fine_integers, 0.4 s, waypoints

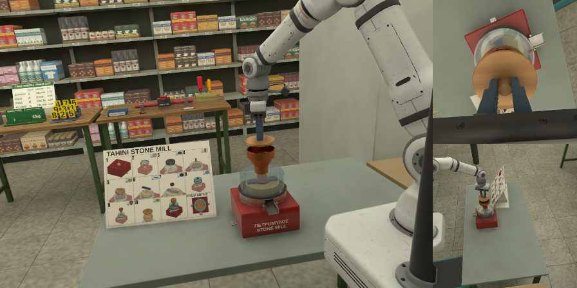R 531 219 319, 0 -1 -100, -93 38 0, 18. Base. Camera -441 570 648, 93 -19 -32, -23 -97 -8
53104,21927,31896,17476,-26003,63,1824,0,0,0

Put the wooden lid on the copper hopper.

53033,21885,30803,17512,-26049,48,0,8,0,0
